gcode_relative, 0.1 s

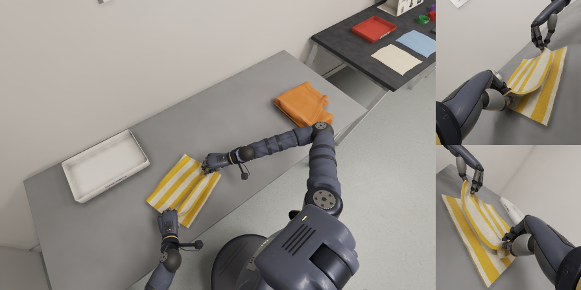R 508 -132 864, 30 36 -88, 56 68 47, 0, tips 14 40 125, 22 53 126, 1 50 126, -12 47 122, -28 49 109. L 467 104 864, 39 -25 -89, -74 48 -47, 0, tips 16 -42 124, 21 -53 126, 2 -48 126, -12 -47 122, -28 -48 109. Base. Camera 177 139 1817, 36 -37 -86, -72 -69 0

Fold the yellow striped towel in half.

T1 G91 G1 X0.1 Y0.0 Z-1.3 A-0.4 B-0.1 C0.5 S0.0
T2 G91 G1 X-2.4 Y-2.1 Z-1.3 A-0.4 B-0.6 C0.0 S0.0
